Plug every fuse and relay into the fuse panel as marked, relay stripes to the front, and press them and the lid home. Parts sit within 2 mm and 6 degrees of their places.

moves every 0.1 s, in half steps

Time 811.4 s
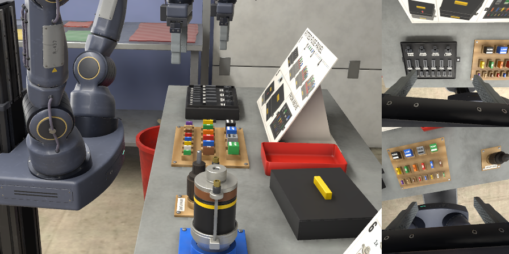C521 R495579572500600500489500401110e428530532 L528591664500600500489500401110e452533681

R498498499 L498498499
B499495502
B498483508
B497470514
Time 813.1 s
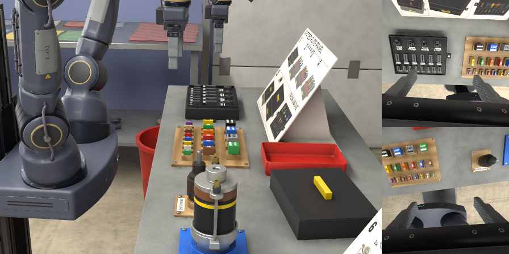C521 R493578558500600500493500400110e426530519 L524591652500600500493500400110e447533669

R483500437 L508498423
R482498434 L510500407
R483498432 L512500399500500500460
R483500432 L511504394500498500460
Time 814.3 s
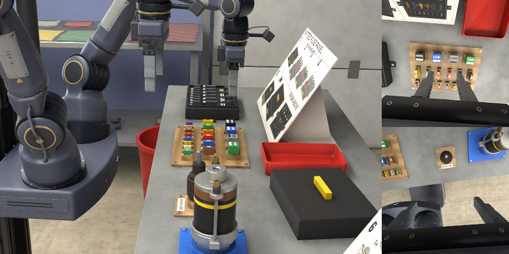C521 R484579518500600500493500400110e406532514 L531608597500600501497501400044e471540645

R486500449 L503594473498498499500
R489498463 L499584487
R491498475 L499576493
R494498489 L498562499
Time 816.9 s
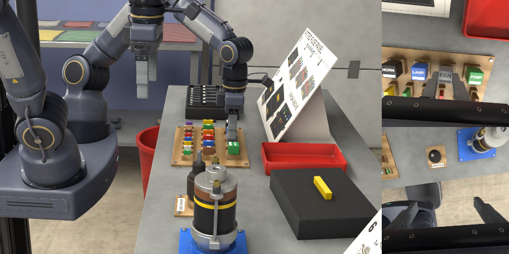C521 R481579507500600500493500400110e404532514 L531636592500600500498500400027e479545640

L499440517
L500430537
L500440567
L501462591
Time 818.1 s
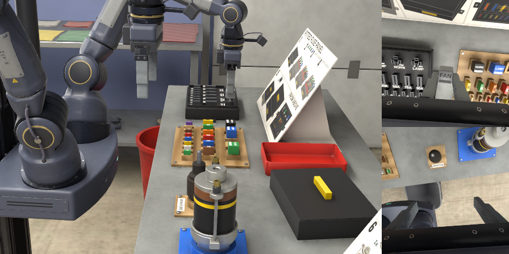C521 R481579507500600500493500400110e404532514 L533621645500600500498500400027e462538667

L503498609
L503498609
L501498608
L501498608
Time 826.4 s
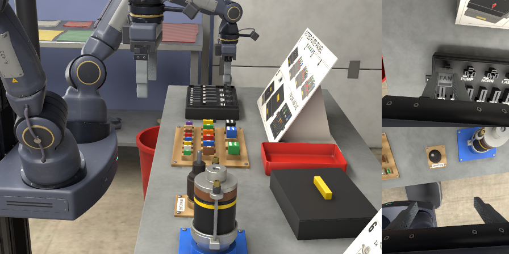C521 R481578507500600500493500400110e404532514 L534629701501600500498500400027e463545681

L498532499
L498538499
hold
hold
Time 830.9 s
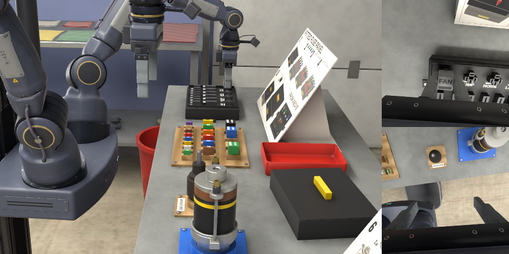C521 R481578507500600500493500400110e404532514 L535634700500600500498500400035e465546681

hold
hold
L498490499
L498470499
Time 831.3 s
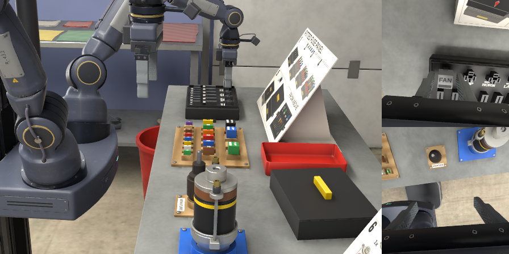C521 R481578507500600500493500400110e404532514 L535633700500600500498500400042e465546681

L498450490
L496440472
L496448446
L496464416
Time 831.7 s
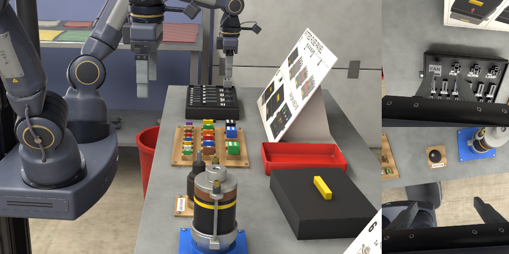C521 R481578507500600500493500400110e404532514 L535622694500600500498500400042e461542678

L494482398
L494492394
L494496389
L493498391
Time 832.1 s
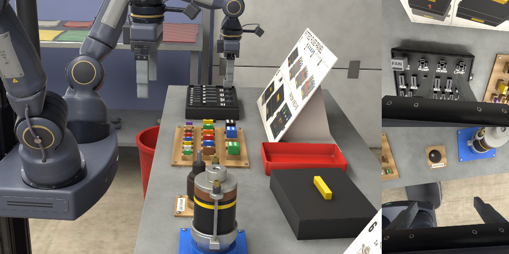C521 R481578507500600500493500400110e404532514 L534620672500600500498500400042e459539673

L495498392
L496498390
L496498388
L495500392e518502477
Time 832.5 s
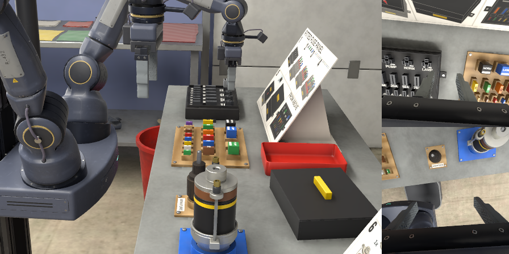C521 R481578507500600500493500400110e404532514 L533620648500600500498500400042e461537667

L493500391
L493498391
L495498392
L495500392
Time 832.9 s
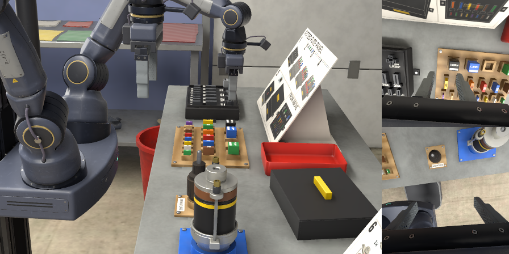C521 R481578507500600500493500400110e404532514 L533620622500600500498500400042e466538659

L495500392
L495498392
L494500394
L495502392
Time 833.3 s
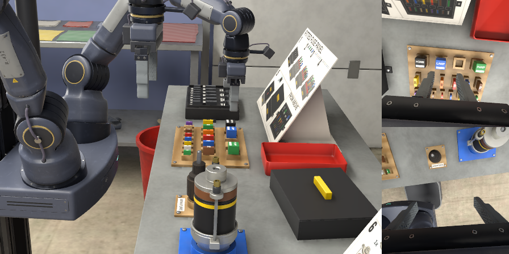C521 R481578507500600500493500400110e404532514 L532620599499600500498500400042e472541648

L495512396
L494526400
L495544418
L497558445
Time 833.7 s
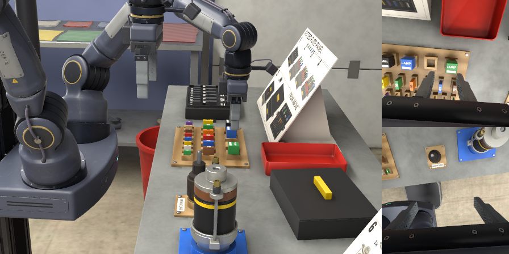C521 R481578507500600500493500400110e404532514 L531626581499600500498500400042e478546634

L499562471
L498556490
L497544501
L498532504
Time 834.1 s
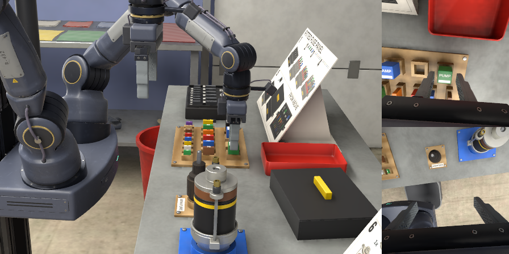C521 R481578507500600500493500400110e404532514 L531639577500600500498500400042e482550630

L499518502
hold
hold
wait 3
L498498504
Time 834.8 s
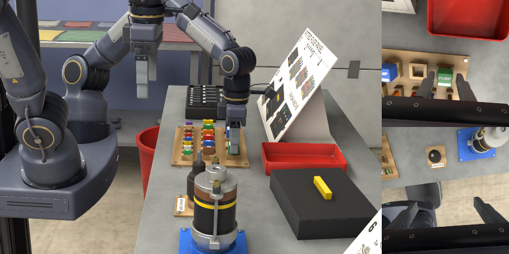C521 R481578507500600500493500400110e404532514 L531640576500600500498500400042e483550630

hold
L498498504
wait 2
L499500502500500500460
L499500502500500500460
L499498502500500500460
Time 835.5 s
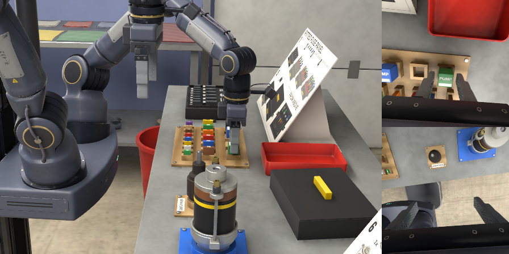C521 R481578507500600500493500400110e404532514 L531640577500600500498500400042e483551630

hold
L497498501501500498460
hold
L497496501
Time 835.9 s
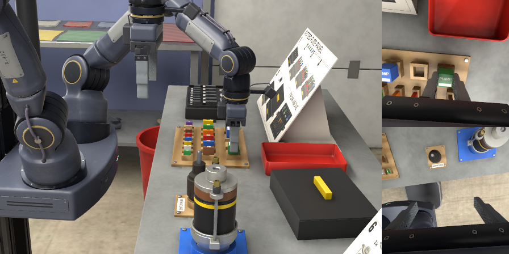C521 R481578507500600500493500400110e404532514 L531640577500600500498500400027e482550630

L499480502
L498460506
L499440519
L499432539
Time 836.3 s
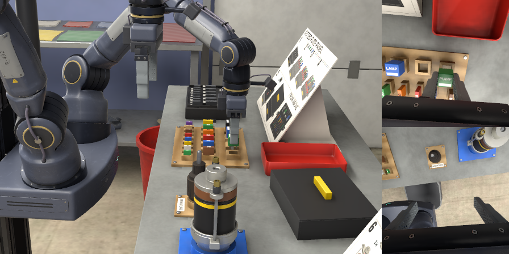C521 R481579507500600500493500400110e404532514 L531633578501600500498500400027e480548632

L500444567
L502460594499500502500e478476569
L501478607e478482573
L502490611
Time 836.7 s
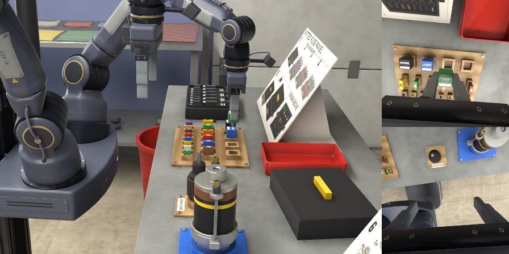C521 R481578507500600500493500400110e404532514 L532624596500600500498500400027e475542645

L501498608
L503498609
L503498609
L503498609
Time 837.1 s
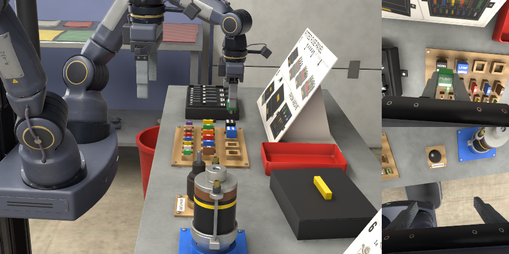C521 R481578507500600500493500400110e404532514 L533624619500600500498500400027e469540657

L501500608
L503498609
L502498611
L501498608
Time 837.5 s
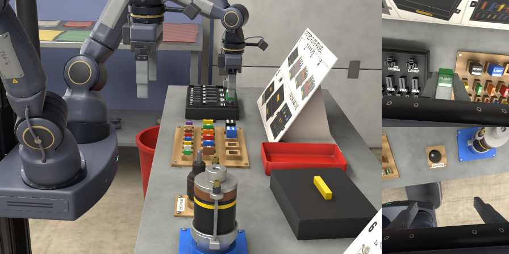C521 R481578507500600500493500400110e404532514 L533624643500600500498500400027e463539666

L501500608
L503500609
L503500607
L502498605
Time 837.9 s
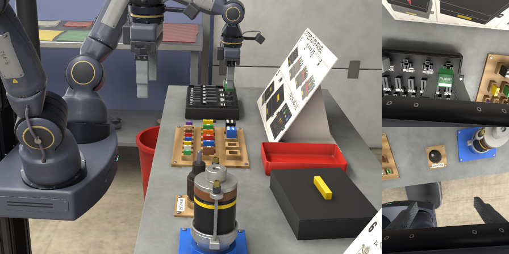C521 R481578507500600500493500400110e404532514 L534624666500600500498500400027e460539672

L500500593
L500504584
L501508565
L501510550
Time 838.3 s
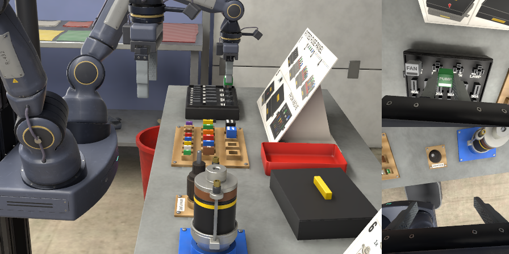C521 R481578507500600500493500400110e404532514 L534625682500600500498500400027e461541676

L499514528
L498516510
L497510501
L498502499
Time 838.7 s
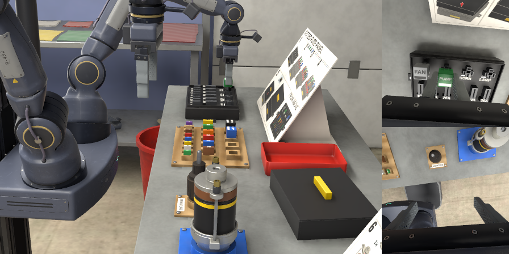C521 R481578507500600500493500400110e404532514 L534628687500600500498500400027e462542677

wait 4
L499498497
hold
hold
hold
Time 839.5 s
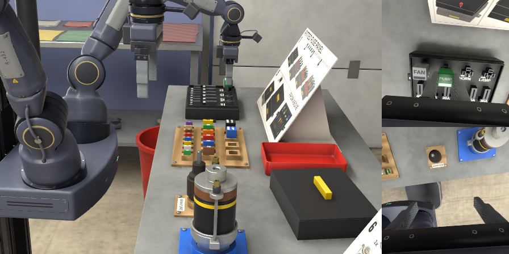C521 R481578507500600500493500400110e404532514 L535628687500600500498500400027e462542677

L498502499
L498504499
L498508499
L498512499
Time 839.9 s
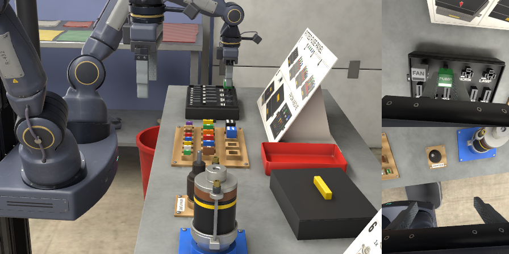C521 R481578507500600500493500400110e404532514 L535629687500600500498500400027e462542677

L498518499
L498522499
L498522499
L498524499
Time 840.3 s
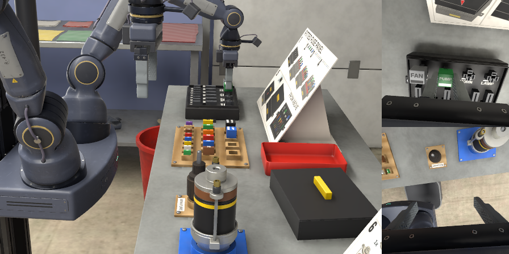C521 R481578507500600500493500400110e404532514 L535631687500600500498500400027e463543678

hold
hold
L498506499
L498498499
L498496499
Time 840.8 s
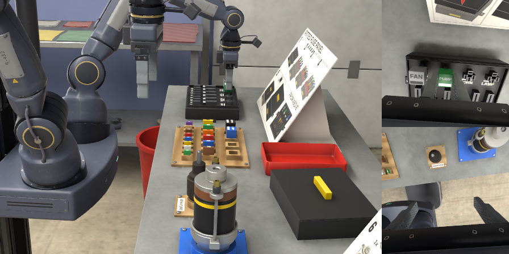C521 R481579507500600500493500400110e404532514 L535632687500600500498500400027e463543677

hold
hold
L498496499498500499515
hold
hold
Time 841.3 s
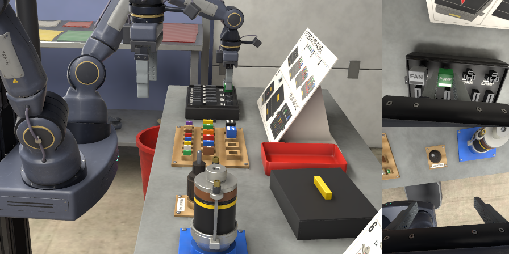C521 R481578507500600500493500400110e404532514 L535632687500600500498500400027e463543678

hold
hold
hold
L497488501
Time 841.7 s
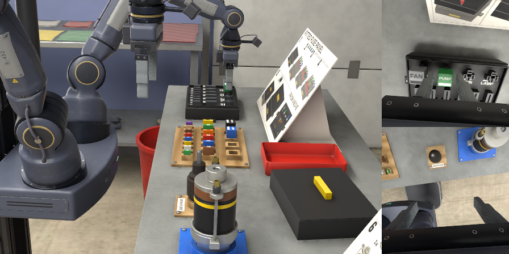C521 R481578507500600500493500400110e404532514 L535632687500600499498499400042e463543678

L497470501
L496462483
L496466453
L495476424
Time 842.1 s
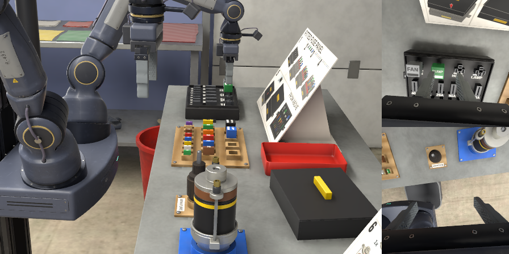C521 R481578507500600500493500400110e404532514 L534625681500600499498499400042e461541676

L494488404
L495496396
L496498394
L494498394
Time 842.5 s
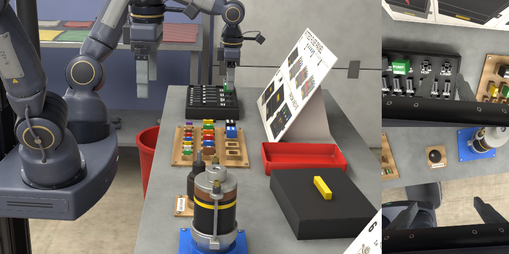C521 R481578507500600500493500400110e404532514 L534624659500600500498500400042e461539671

L492498393
L493500396500500500500
L493502396
L493506396e527506470
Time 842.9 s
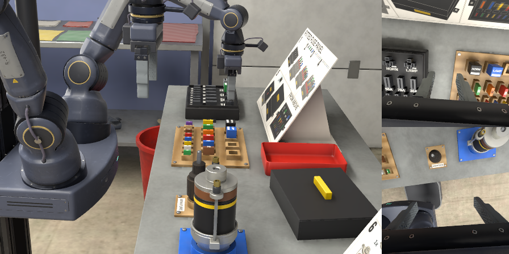C521 R481578507500600500493500400110e404532514 L533624636500600500498500400042e464538664

L495516403
L496530416
L496544436
L496550462
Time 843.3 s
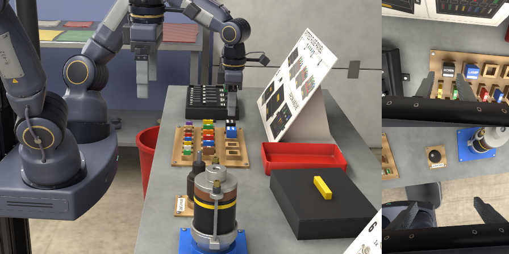C521 R481578507500600500493500400110e404532514 L532630621500600500498500400042e470541657

L497550486
L498540499
L499530502
L497516501
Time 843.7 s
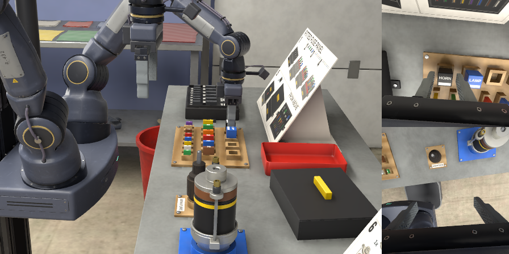C521 R481578507500600500493500400110e404532514 L532640619500600500498500400042e474543655

L497506501
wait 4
L497498501500500500460
L497498501500500500460
L497498501500500500460
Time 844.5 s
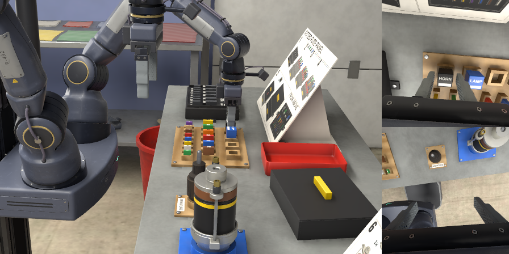C521 R481578507500600500493500400110e404532514 L532640619500600500498500400042e474543655

hold
L500498500500500500471
hold
L497496501
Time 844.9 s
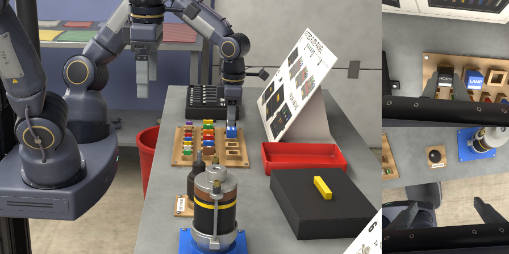C521 R481578507500600500493500400110e404532514 L532640619500600500498500400027e475543655

L497478501
L498458504
L500440522
L500432543
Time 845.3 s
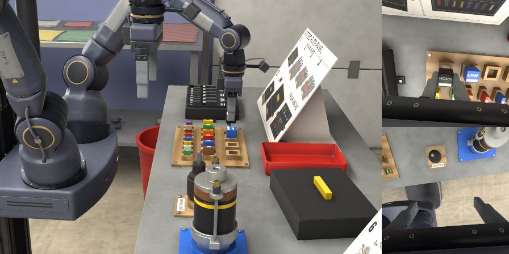C521 R481578507500600500493500400110e404532514 L532633620500600500498500400027e471541657

L502444574
L503464598
L504484612
L503492614
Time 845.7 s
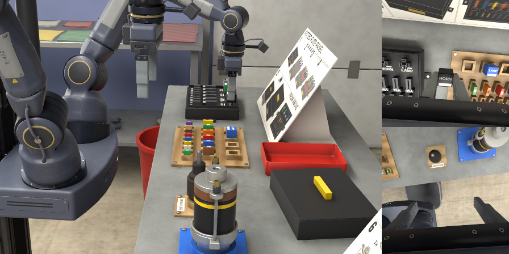C521 R481578507500600500493500400110e404532514 L533624636500600499498499400027e464539665

L503496614
L501500608
L501502598
L503502588
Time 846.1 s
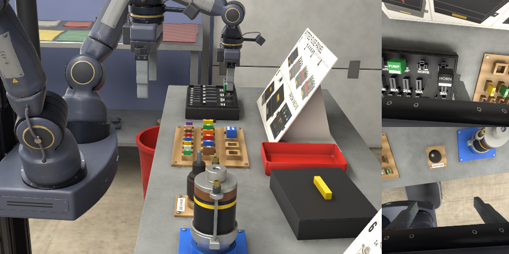C521 R481578507500600500493500400110e404532514 L534624662500600499498499400027e461539671

L501506570
L500512556
L500516530
L498518510
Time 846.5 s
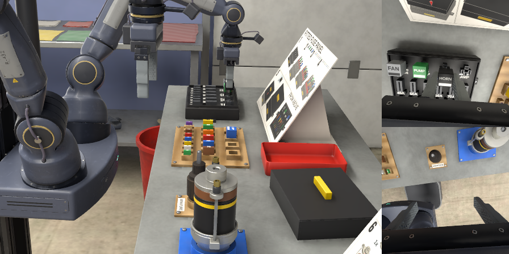C521 R481578507500600500493500400110e404532514 L534627674500600500498500400027e461540674

L497512501
hold
hold
hold
L498500499
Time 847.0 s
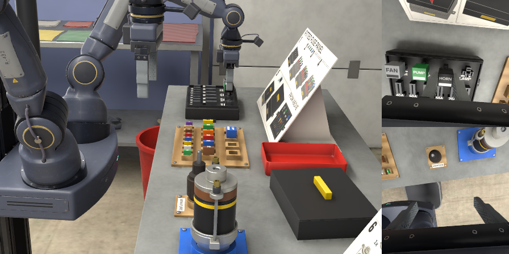C521 R481578507500600500493500400110e404532514 L534628674500600500498500400027e462541674

L498504499
L498508499
L498510499
L498516499
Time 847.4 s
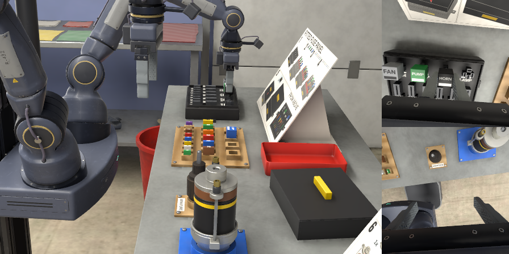C521 R481578507500600500493500400110e404532514 L534630674500600500498500400027e462541674

L498522499
L498524499
L498524499
L498520499
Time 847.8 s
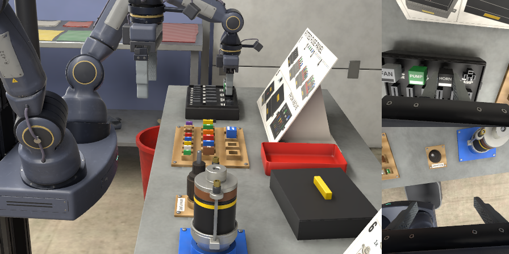C521 R481578507500600500493500400110e404532514 L534632674500600500498500400027e463541674

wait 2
L498506499
L498496499
L498494499
hold
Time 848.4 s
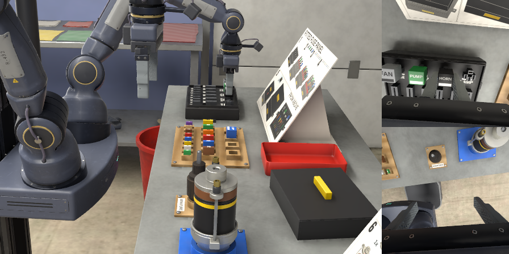C521 R481578507500600500493500400110e404532514 L534632674500600500498500400027e463541674

hold
L498494499501500498515
hold
hold
hold
